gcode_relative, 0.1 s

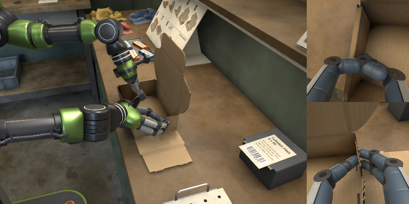R 536 -109 45, 87 0 -49, 0 -100 1, 0, tips 0 -5 144, 12 9 146, -12 10 147. L 504 98 41, 29 30 -91, 9 -95 -28, 0, tips 0 13 146, 12 22 97, -12 -12 146. Base. Camera 343 -656 554, 23 77 -60, 96 -29 0

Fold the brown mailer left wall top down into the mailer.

T1 G91 G1 X0.0 Y0.0 Z0.0 A0.0 B0.0 C0.0 S0.2
T2 G91 G1 X-0.2 Y0.5 Z1.7 A-3.7 B0.0 C-1.4 S0.0
T2 M100 (index) 0.0 1.7 -1.8
